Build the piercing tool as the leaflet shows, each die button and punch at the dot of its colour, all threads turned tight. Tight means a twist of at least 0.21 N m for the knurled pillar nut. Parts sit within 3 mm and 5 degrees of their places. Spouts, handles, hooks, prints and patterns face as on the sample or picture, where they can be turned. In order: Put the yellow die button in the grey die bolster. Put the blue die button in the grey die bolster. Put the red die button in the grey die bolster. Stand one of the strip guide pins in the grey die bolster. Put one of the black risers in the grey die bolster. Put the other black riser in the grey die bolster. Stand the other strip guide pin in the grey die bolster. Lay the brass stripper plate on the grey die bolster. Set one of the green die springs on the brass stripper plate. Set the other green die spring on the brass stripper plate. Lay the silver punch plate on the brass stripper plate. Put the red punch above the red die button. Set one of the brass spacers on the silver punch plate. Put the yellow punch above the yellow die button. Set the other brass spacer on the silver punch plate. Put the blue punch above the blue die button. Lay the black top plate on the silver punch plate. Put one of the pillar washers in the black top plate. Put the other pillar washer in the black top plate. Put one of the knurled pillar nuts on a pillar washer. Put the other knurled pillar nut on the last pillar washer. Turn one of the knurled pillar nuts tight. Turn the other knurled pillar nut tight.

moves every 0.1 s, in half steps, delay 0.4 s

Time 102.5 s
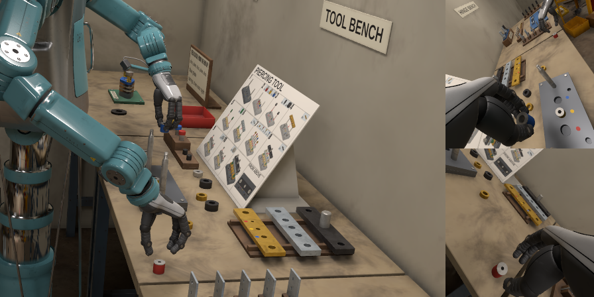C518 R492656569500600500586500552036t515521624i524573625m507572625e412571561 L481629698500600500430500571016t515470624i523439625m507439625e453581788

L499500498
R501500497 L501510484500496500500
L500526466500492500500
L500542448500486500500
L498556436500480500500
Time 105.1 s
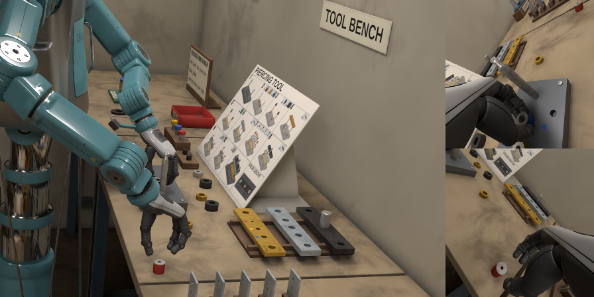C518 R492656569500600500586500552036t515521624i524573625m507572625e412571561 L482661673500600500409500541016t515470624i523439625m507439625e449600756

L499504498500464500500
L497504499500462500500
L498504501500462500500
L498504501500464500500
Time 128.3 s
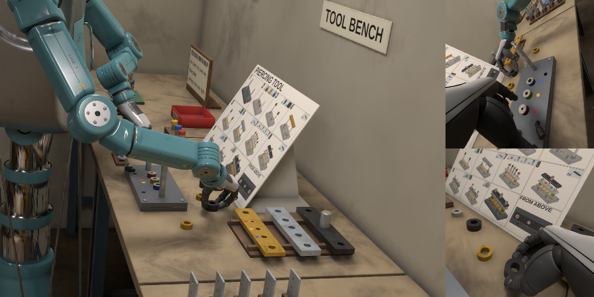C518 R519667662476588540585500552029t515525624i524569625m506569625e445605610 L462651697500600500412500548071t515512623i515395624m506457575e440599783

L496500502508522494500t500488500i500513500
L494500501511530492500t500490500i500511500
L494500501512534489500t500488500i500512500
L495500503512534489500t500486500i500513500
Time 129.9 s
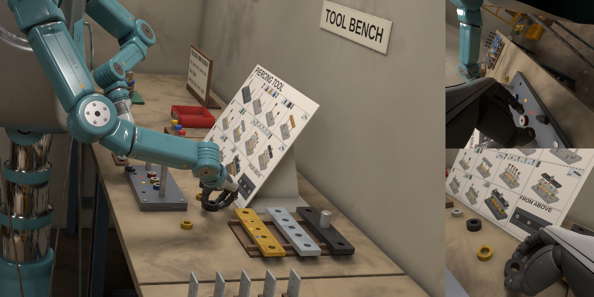C518 R519667662476588540585500552029t515525624i524569625m506569625e445605610 L459651700535593511471500596014t515474624i516433625m506457573e448588787

L494502506501534484500e506476515
L495502507499534485500e505476513
L497502506497532486500
L495502507496532484500
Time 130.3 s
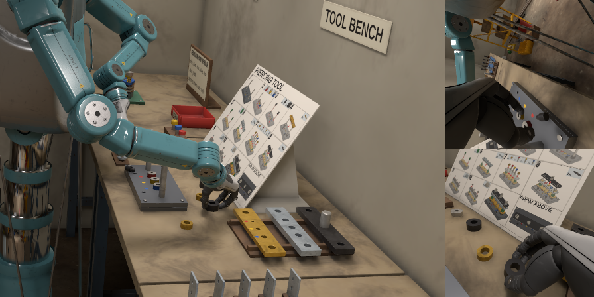C518 R519667662476588540585500552029t515525624i524569625m506569625e445605610 L458651700548588502496500600015t515475624i516432625m506457574e449585791

L498502508496534484500
L497502506496534484500
L497502506494532485500
L497502506493530488500
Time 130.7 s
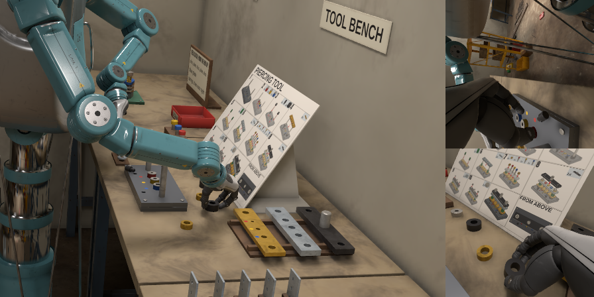C518 R519667662476588540585500552029t515525624i524569625m506569625e445605610 L458651701557581488521500598016t515475624i516432625m506457574e449580794

L498502508495522491500
L497500506497514495500
L497500504499508498500
hold
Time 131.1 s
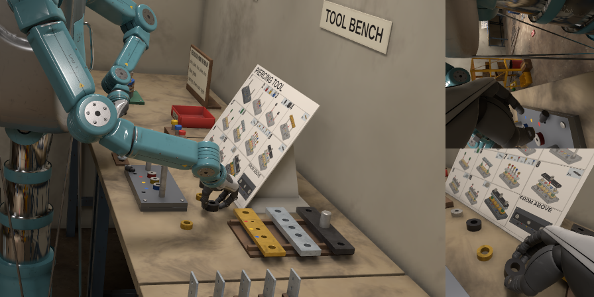C518 R519667662476588540585500552029t515525624i524569625m506569625e445605610 L457651702561574470544500590016t515475624i516432625m506457574e447578798

hold
hold
hold
hold
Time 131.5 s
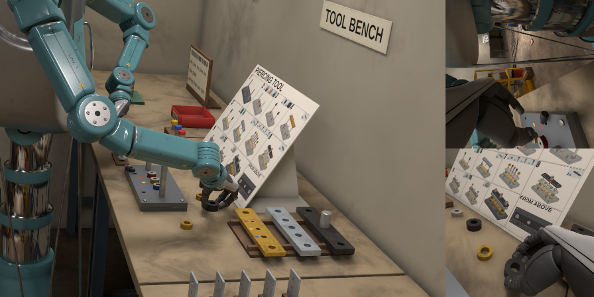C518 R519667662476588540585500552029t515525624i524569625m506569625e445605610 L456651703560571463553500585016t515475624i516432625m506457574e446576801

L501500497
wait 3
L502518495
L503536489499502498500
L504542486
L504538491498502501500
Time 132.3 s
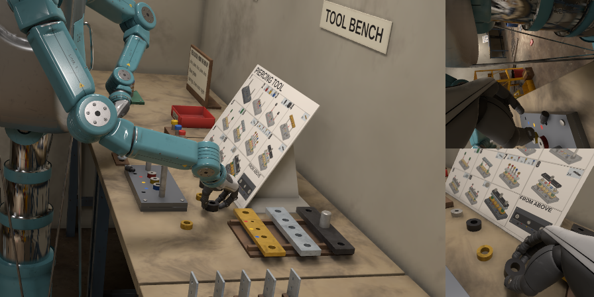C518 R519667662476588540585500552029t515525624i524569625m506569625e445605610 L456651702560571463553500585016t515475624i516432625m506457574e446576800

L505532493
L507528496
Rt502514497i499492498m500495499 L504516498
hold
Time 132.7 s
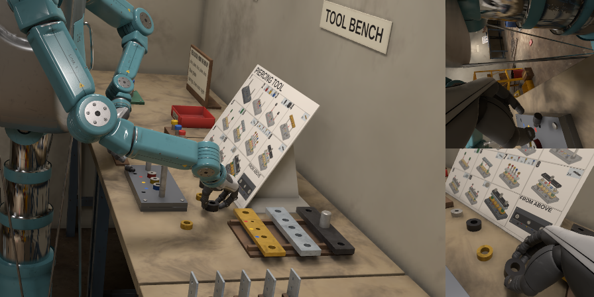C518 R519667662476588540585500552029t515525624i524569625m506569625e445605610 L457657701560570462553500585016t515475624i516432625m506457574e445581798

hold
Lt500498500i499501500
Lt500496500i499503500
hold
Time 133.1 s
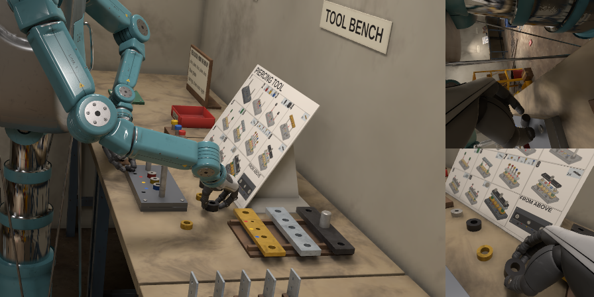C518 R519667662476588540585500552029t515525624i524569625m506569625e445605610 L458663700560571462554501584016t515475624i516432625m506457574e443586796

Lt500496500i500503500
Li500504500
Lt500497500
Lt500497500i501504500
Li501504500
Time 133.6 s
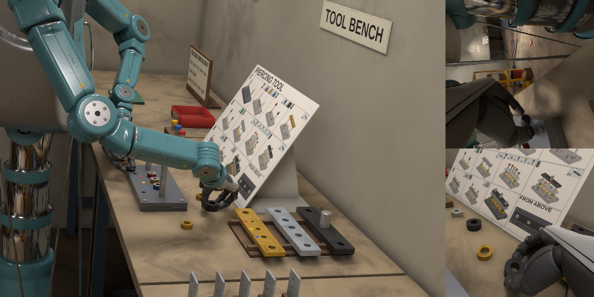C518 R519667662476588540585500552029t516525625i524569625m506569625e445605610 L458663700560571462554500584011t515472624i515434625m506457574e443586796

Lt500497500
Lt500497500i500504500
Lt500498499i500502499
Lt501493498i501508497m500500498
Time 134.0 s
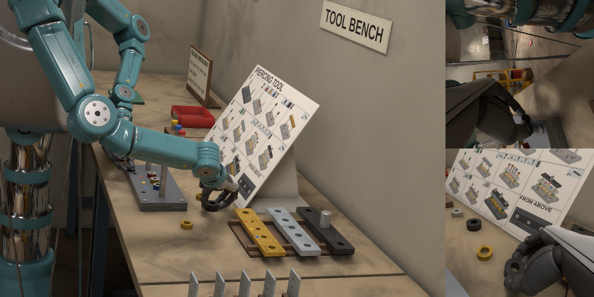C518 R519667662476588540585500552029t516525625i524569625m506569625e445605610 L458663700560571462554500584006t515468624i516438625m506457574e443586796

Lt501487496i502513495m500500497
Lt501486495i502513495m500500497
Lm500500497
Lt501486496i502513496m500500497
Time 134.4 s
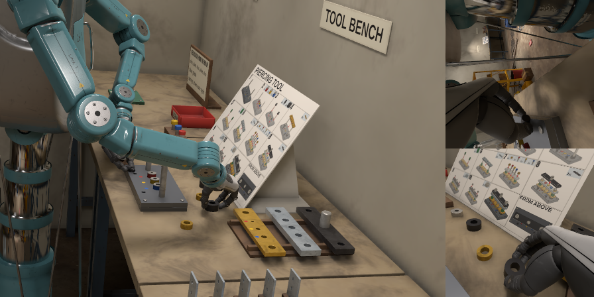C518 R519667662476589540585500552029t516525625i524569625m506569625e445605610 L458663700560571462554500584004t515468624i516440625m506457574e443586796

Lm500500497
Lm500500497
hold
Li502513495m500500497
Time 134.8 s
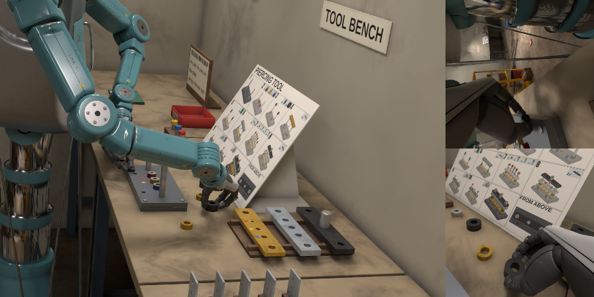C518 R519667662476589540585500552029t516525625i524569625m506569625e445605610 L458663700560571462554500584002t515466623i516441624m506456570e443586796

hold
Lm500500497
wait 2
L500492500m500499499
L498482501501498502500
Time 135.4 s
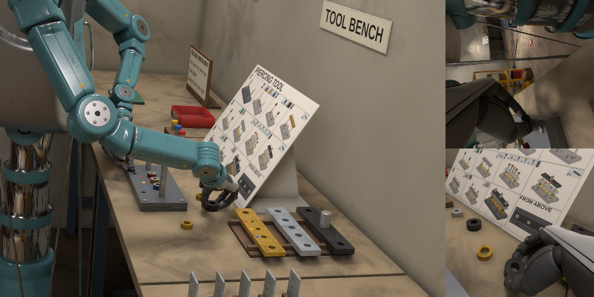C518 R519667662476588540585500552029t516525625i524569625m506569625e445605610 L458663700560571462554500584003t515466624i516441625m506456565e443586796

L495482503505492504500
L492488506506484508500
L489490508507476514500
L488490511508472519500e512490496
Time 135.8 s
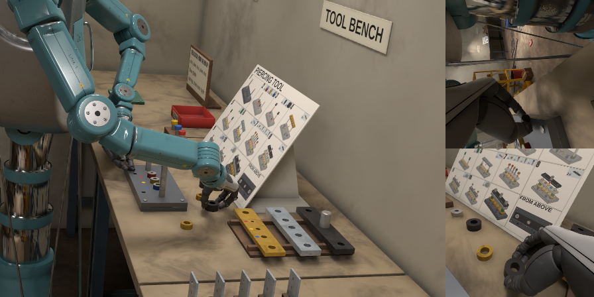C518 R519667662476589540585500552029t516525625i524569625m506569625e445605610 L458661700560571462554501584003t515466624i516441625m506456563e443585796

Rt500514496i498492498m500496499 L488490511508470519500e511492494
L490490510508468519500
L490492510507468521500
L491492509505468522500
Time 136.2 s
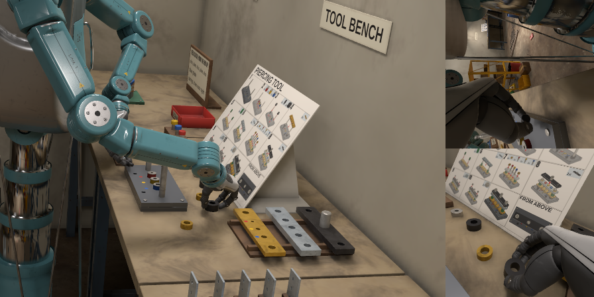C518 R519667662476589540585500552029t516525625i524569625m506569625e445605610 L456659702558577473542500591003t515466624i516441625m507455563e445582797

L492492511504468520500
L494494514501468520500
L494494514501470520500
L496494514500470521500
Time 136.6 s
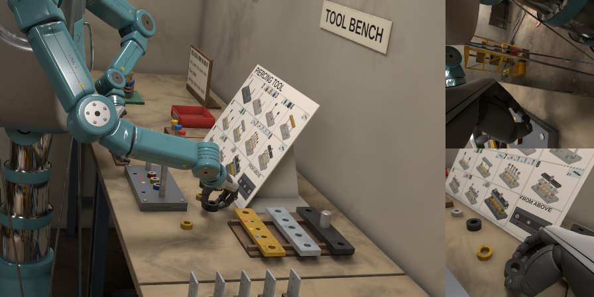C518 R519667662476589540585500552029t515525624i523569625m506570625e445605610 L453657705550586490519500598003t515466624i516441625m507455563e447581796

L496494514498468522500
L499494516498468522500e490498512
L498494517497468520500e490496512
L500496518495468521500e486498516
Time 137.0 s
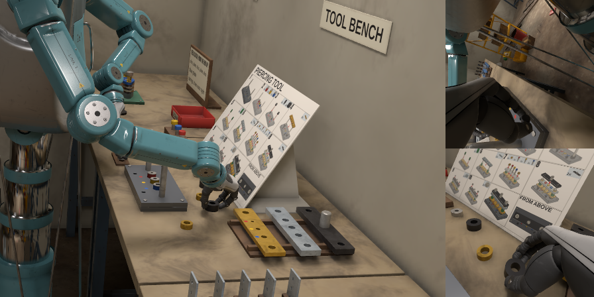C518 R519667662476589540585500552029t515525624i523569625m506569625e445605610 L451656708537593501496500600003t515466624i516441625m507455563e445582797

L501498520493468522500
L503498519492470520500
L503498519491470518500
L505500518490468519500
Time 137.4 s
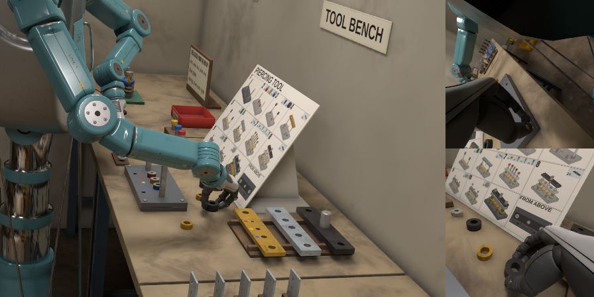C518 R519667662476588540585500552029t515525624i523569625m506570625e445605610 L450655711521598506472500596003t515466624i516441625m507455563e443582800

L508500519489468517500
L509502520489468517500
L509502520488468515500
L510504519486470516500
